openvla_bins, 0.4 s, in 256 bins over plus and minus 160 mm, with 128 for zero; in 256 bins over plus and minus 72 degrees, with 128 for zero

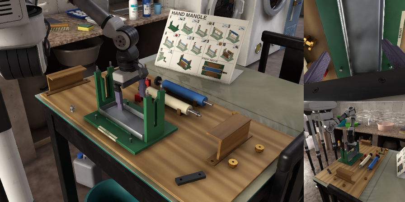R -70 -4 1032, 5 87 49, -64 41 -65, 100. Base. Camera 609, 0 -87 -49

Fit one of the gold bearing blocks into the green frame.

170 111 178 119 92 81 106 128 128 128
